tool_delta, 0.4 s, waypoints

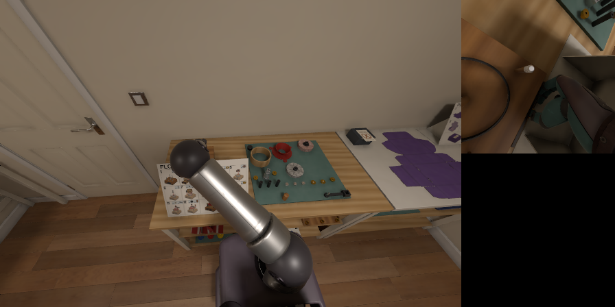R -165 777 494, -53 84 -7, 85 52 -9, 19, tips 16 30 124, 24 64 125, 7 64 125, -10 40 66, -22 39 59. Base. Camera 827, 0 76 65, 100 0 0

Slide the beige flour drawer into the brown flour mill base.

R505500500500502499499t499500500i500499500r500500500l500500500 B500500500
